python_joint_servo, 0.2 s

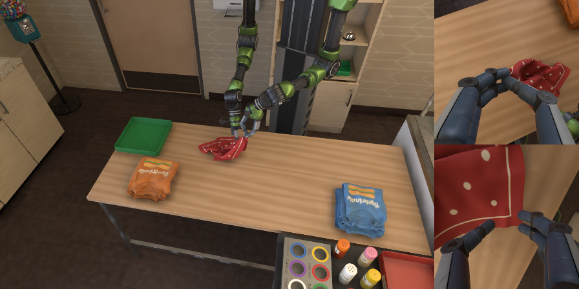R joints -21 -7 78 23 -38 143, 412 -68 38, -3 -3 -100, -72 -70 4, 35, tips 0 -27 145, 12 25 147, -12 25 147. L joints -13 -7 105 37 -66 85, 514 75 217, 49 -1 -87, -1 -100 0, 0, tips 0 1 139, 12 -4 145, -12 0 143. Torso joints 843. Base. Camera 1322 619 1190, -50 -46 -73, -63 78 -6
right.servo_j([-0.366, -0.117, 1.368, 0.400, -0.670, 2.495])
right.gripper.move(0.035)
right.move_thumb(0.000, -0.027, 0.145)
right.move_index(0.012, 0.025, 0.147)
right.move_middle(-0.012, 0.025, 0.147)
left.servo_j([-0.224, -0.131, 1.825, 0.648, -1.144, 1.489])
left.gripper.move(0.000)
left.move_thumb(0.000, 0.001, 0.139)
left.move_index(0.012, -0.004, 0.145)
left.move_middle(-0.012, 0.000, 0.143)
torso.move(0.843)
base.move(0.000, 0.000, 0.000)

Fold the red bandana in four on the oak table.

right.servo_j([-0.367, -0.113, 1.356, 0.403, -0.662, 2.492])
left.move_thumb(0.000, -0.017, 0.128)
left.move_index(0.012, 0.015, 0.134)
left.move_middle(-0.012, 0.014, 0.134)
